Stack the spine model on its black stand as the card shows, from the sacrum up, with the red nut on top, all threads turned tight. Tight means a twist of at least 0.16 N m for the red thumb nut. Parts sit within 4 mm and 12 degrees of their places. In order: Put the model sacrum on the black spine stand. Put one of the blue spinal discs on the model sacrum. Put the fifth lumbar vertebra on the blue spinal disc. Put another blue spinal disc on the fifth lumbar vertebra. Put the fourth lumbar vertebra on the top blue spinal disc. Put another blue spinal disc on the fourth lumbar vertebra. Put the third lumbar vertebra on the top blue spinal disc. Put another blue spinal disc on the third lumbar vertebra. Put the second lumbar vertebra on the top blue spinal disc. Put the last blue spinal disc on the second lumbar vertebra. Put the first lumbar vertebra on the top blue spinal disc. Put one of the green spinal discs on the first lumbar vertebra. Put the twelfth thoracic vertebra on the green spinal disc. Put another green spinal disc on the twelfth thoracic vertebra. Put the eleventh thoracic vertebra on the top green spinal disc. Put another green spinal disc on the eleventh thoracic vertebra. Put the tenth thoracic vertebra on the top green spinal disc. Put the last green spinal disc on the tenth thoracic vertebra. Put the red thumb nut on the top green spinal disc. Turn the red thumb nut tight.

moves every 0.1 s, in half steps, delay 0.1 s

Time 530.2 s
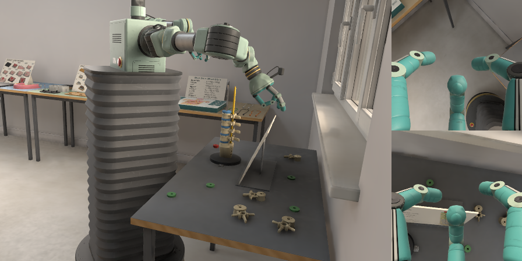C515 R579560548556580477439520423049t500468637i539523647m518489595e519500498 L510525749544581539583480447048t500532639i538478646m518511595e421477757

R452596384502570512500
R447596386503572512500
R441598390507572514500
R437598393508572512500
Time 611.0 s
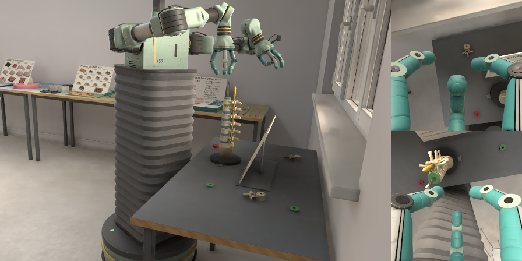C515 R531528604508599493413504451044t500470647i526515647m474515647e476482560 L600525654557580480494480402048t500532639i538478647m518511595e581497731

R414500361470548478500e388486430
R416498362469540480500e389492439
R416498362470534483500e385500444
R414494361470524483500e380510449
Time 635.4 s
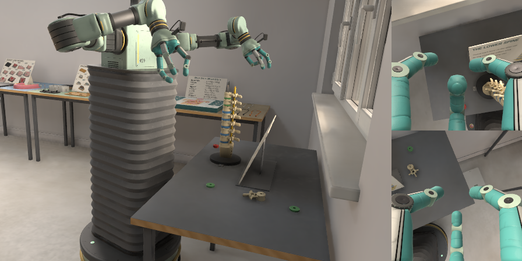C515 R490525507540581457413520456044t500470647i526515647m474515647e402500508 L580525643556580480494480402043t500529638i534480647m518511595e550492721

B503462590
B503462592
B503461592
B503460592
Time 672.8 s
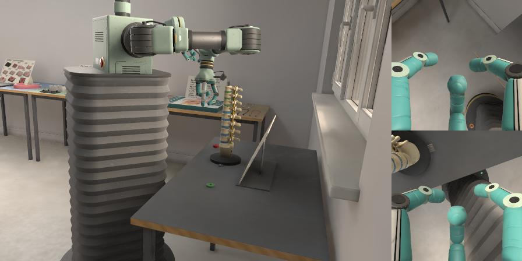C515 R513565600497598480408489463041t500473639i532519647m518490595e546496552 L501525720544580540583480448043t500529638i534480647m518511595e414492729

R515574415506572496500
R520574413507572494500e488564375
R525572411507572494500
R528570410505572493500
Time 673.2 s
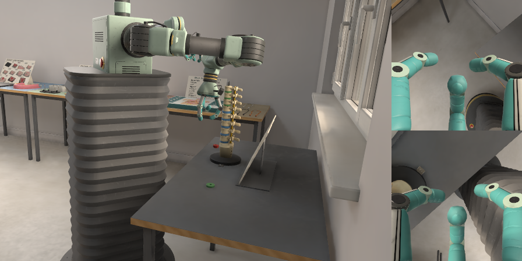C515 R515578586492599486400492504041t500473639i532519647m518490595e546505533 L500525720544580540583480448043t500529638i534480647m518511595e414492729

R529568408505572493500
R528566405506572492500
R526564403506574492500
R523562401504574491500
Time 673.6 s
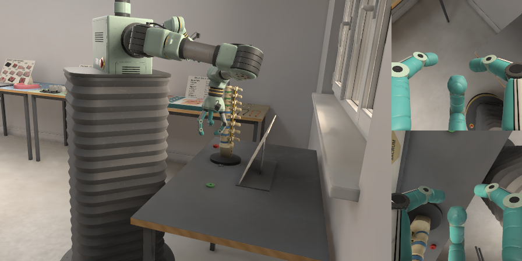C515 R520590571491599493411495545041t500473639i532519647m518490595e540513511 L501525720544580540583480448043t500529638i534480647m518511595e414492729

R516560400504572491500
R507560398503572488500
R498560399503572488500
R489562404502570490500
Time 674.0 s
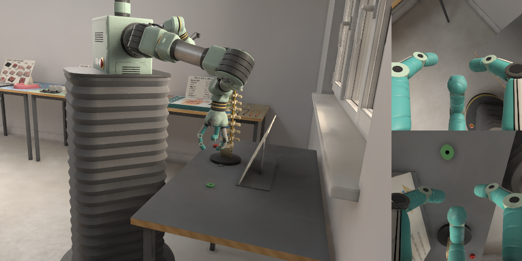C515 R523600555494600498437498578041t500473639i532519647m518490595e530517492 L501525720544580540583480448043t500529638i534480647m518511595e414492729

R485562413501566492500
R483556434501552494500
R487546455500540496500
R491536476500526496500
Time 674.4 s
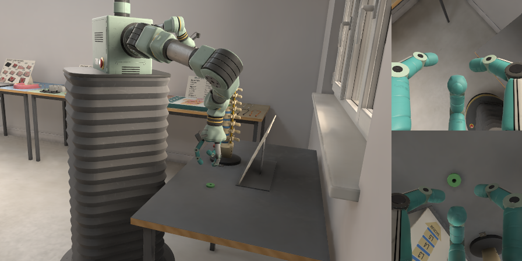C515 R521611541498600500468499595041t500473639i532519647m518490595e519518480 L500525720544580540583480448043t500529638i534480647m518511595e414492729

R495526487499518497500
R495516496
hold
hold
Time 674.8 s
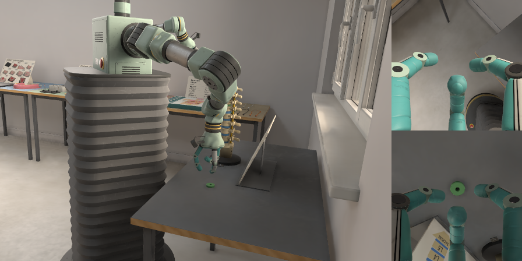C515 R520615539500600500478500598041t500473639i532519647m518490595e518520479 L501525720544580540583480448043t500529638i534480647m518511595e414492729

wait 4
R498496504
hold
hold
hold
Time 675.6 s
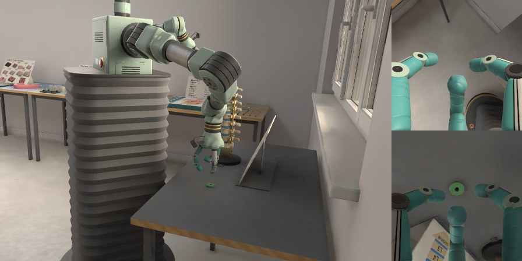C515 R520615539500600500478500598041t500473639i532519647m518490595e518520479 L501525720544580540583480448043t500529638i534480647m518511595e414492729

hold
Rt500464508i495497500m469517546
Rt500467508m456525552
hold
Rt500490500i497498500m474515515
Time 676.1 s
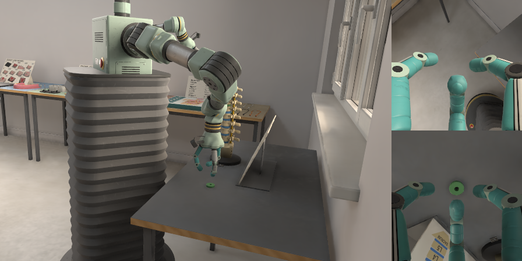C515 R520615539500600500478500598042t500447646i529517647m500500632e518520479 L501525720544580540583480448043t500529638i534480647m518511595e414492729

Rt500495500
Rt500491500i498498499m498501500
Rt500500501i490494497m508496497
Rt500504500i499500500m499501500
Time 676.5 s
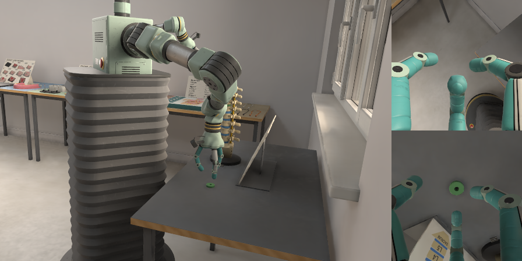C515 R520615539500600500478500598066t500436647i526515647m475514646e518520479 L501525720544580540583480448043t500529638i534480647m518511595e414492729

Rt500518500m498501501
Rt500516499
Rt500514499
Rt500511499
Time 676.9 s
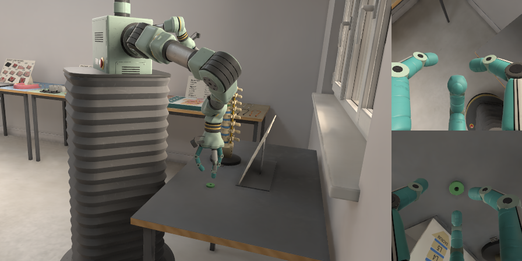C515 R520615539500600500478500598056t500449647i525515646m475514647e518520479 L501525720544580540583480448043t500529638i534480647m518511595e414492729

Rt500512500i501500500
Rt500512500
Rt500509500i499499500m501500500
Rt500508497i488493495m512493495
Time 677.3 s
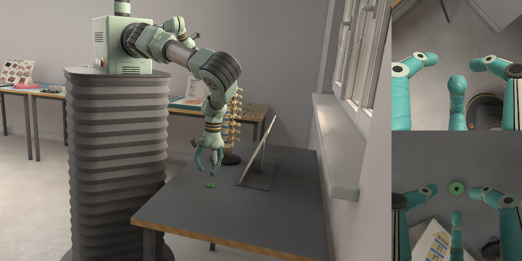C515 R520615539500600500478500598048t500463647i526515647m475515647e518520479 L501525720544580540583480448043t500529638i534480647m518511595e414492729

Rt500501500i501500500m499500500
Rt500502501i503501501
hold
Ri503502501
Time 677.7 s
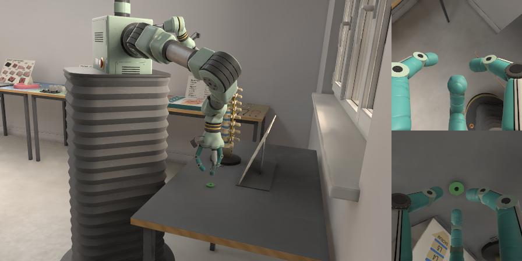C515 R520615539500600500478500598040t500468646i523513646m477513646e518520479 L501525720544580540583480448043t500529638i534480647m518511595e414492729

Rt500501500m499501500
R500506500
R503524503
R504542506501502498500
R507556509
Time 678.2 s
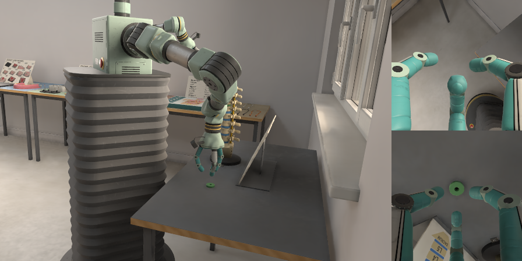C515 R520616539500600500478500598044t500470647i526515647m474515647e519521479 L501525720544580540583480448043t500529638i534480647m518511595e414492729

R506556507
R504546506
R501532503
R499520502
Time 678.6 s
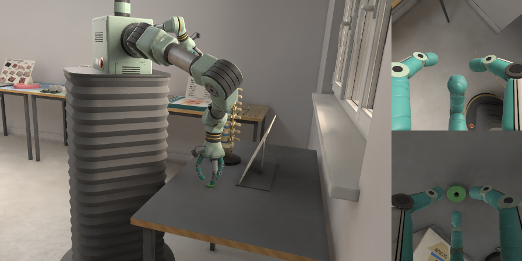C515 R522626541500600500479500598044t500470647i526515647m474515646e520526483 L501525720544580540583480448043t500529638i534480647m518511595e414492729

R498514499
hold
hold
hold
